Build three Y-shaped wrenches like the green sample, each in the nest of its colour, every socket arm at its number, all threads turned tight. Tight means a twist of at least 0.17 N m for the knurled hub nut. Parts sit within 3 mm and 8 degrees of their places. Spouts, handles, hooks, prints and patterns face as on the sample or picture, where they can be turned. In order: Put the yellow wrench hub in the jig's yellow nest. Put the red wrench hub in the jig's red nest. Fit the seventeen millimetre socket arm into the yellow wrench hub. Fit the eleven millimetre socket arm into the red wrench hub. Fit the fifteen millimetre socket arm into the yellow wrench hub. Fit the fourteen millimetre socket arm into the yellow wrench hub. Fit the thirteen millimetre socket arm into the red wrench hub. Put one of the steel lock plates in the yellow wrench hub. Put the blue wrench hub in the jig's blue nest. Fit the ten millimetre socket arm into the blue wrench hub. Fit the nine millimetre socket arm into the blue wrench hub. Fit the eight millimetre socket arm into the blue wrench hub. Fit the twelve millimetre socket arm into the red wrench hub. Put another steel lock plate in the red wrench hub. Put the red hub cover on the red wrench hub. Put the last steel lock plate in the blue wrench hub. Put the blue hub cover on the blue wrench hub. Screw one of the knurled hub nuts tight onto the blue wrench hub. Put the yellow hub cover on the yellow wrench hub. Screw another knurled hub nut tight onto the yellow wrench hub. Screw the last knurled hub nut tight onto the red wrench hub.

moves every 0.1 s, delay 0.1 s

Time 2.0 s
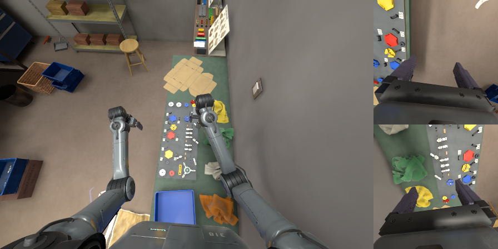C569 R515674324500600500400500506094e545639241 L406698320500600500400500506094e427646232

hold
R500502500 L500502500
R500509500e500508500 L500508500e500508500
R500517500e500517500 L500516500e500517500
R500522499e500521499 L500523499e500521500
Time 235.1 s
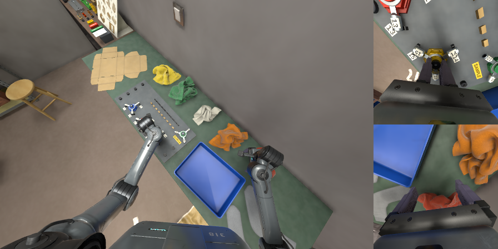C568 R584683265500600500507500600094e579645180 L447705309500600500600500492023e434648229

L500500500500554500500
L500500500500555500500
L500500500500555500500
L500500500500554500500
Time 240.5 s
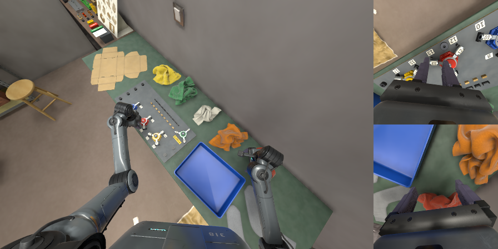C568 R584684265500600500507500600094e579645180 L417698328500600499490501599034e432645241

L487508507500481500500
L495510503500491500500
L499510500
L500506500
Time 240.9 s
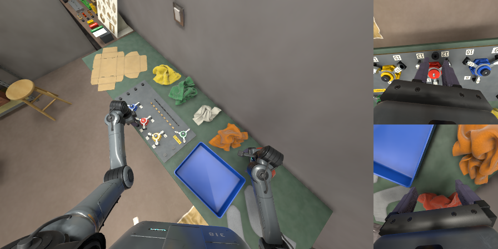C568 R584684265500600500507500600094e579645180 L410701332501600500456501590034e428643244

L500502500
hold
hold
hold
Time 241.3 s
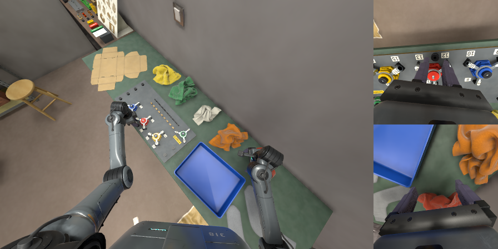C568 R584684265500600500507500600094e579645180 L410703332500600500457500590034e428643244

L501504499
L501509499
L500513499
L500515500
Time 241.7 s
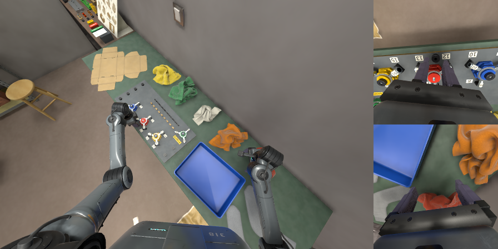C568 R584684265500600500507500600094e579645180 L410705331500600500457500590034e428643244

L500516500
L500514500
L499510500
L499506501
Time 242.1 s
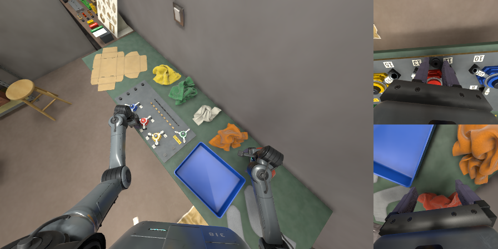C568 R584684265500600500507500600094e579645180 L410712331500600500457500590034e426643244

L500502500
hold
hold
L500500500500500501466
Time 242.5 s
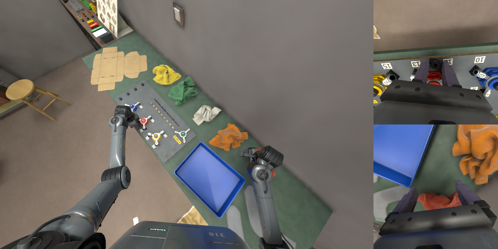C568 R584684265500600500507500600094e579645180 L410713331500600500457500590034e426643244

hold
L500500500500500500500
hold
hold
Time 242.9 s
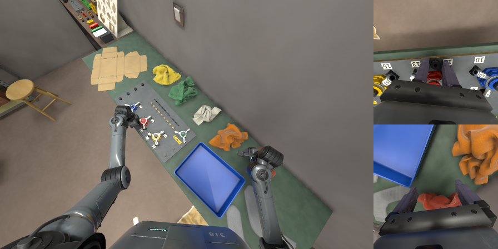C568 R584684265500600500507500600094e579645180 L410713331500600500457500590030e425643244

hold
hold
hold
L500493500500499500500
L501485501500496500500
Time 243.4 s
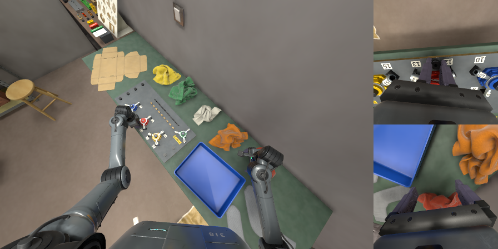C568 R584684265500600500507500600094e579645180 L410713331500600500457500590023e425643244

L502476501500487500500
L503471502500476500500
L504478503500463500500
L506489504500453500500
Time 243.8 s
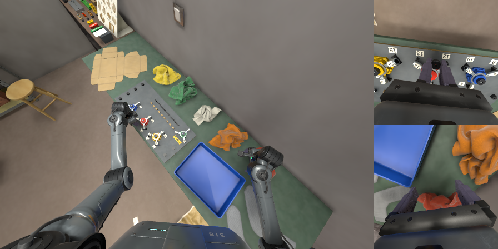C568 R584684265500600500507500600094e579645180 L412701332500600500427500568023e429644243

L507496504500449500500
L507499504500448500500
L507500504500448500500
L506500504500448500500
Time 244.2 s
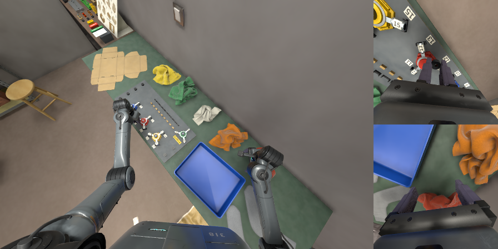C568 R584684265500600500507500600094e579645180 L414700334500600500400500505023e430643244

L506500504500448500500
L507500504500448500500
L507500504500448500500
L507500504500448500500
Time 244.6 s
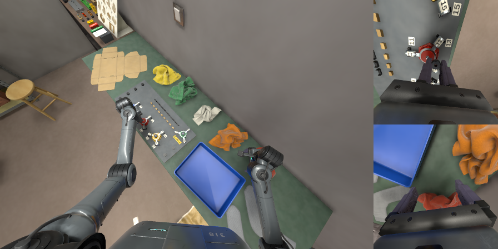C568 R584684265500600500507500600094e579645180 L417700336500600500428500431023e432642248

L507500505500447500500
L507500504500448500500
L506499504500451500500
L505500503500455500500
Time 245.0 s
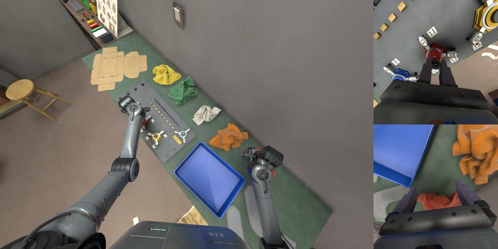C568 R584684265500600500507500600094e579645180 L420700337500600500500500400023e435639253

L504501503499467500500
L503502501499480500500
L501504501500491500500
L501507500500497500500
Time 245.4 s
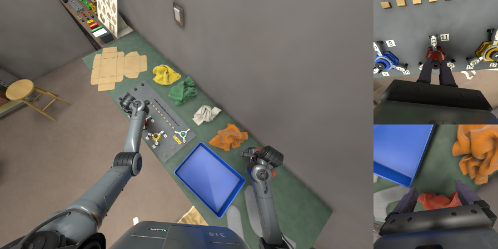C568 R584684265500600500507500600094e579645180 L422701338500600500543500410023e439635259

L500505500
hold
hold
hold
L500501500
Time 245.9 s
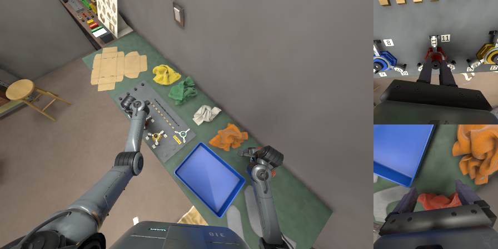C568 R584684265500600500507500600094e579645180 L422703338500600500544500410023e440635259

L500503500
L500504500
L500505500
L500504500
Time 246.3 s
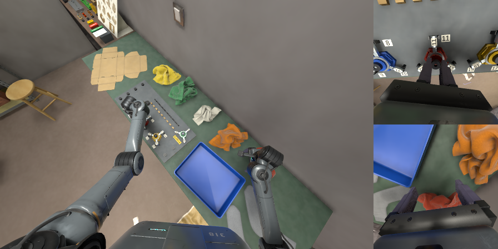C568 R584684265500600500507500600094e579645180 L422704338500600500544500410023e441635259

L500502500
hold
hold
L500501500500516500500
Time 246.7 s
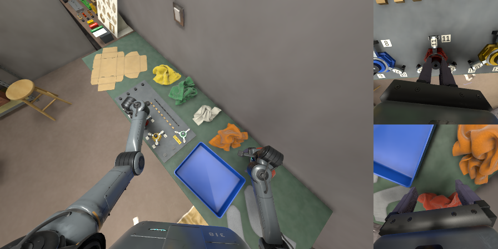C568 R584684265500600500507500600094e579645180 L422705338500600500544500410023e441635259

L500501500500534500500
L499501500500546500500
L499501500500553500500
L499501500500555500500
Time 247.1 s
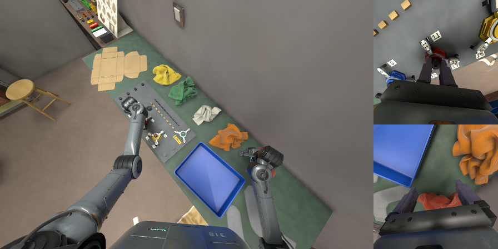C568 R584684265500600500507500600094e579645180 L422705338500600500480500402023e437638254

L500501500500556500500
L499501500501557500500
L499501500501556500500
L499501500500556501500
